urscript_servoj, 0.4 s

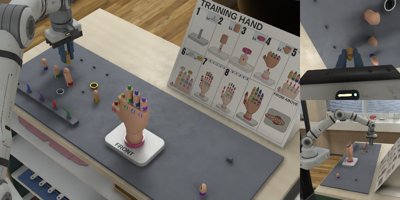R joints -45 50 67 0 63 -48, 538 482 925, 0 0 -100, -100 -5 0, 18. Torso joints 486. Camera -10 -684 1906, 44 58 -68, 79 -61 0
servoj([-0.7902, 0.8747, 1.1696, -0.0010, 1.0938, -0.8325])
rq_move(214)
set_torso([0.486])

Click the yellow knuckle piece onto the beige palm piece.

servoj([-0.7866, 0.8258, 1.1522, -0.0016, 1.1598, -0.6240])
rq_move(255)
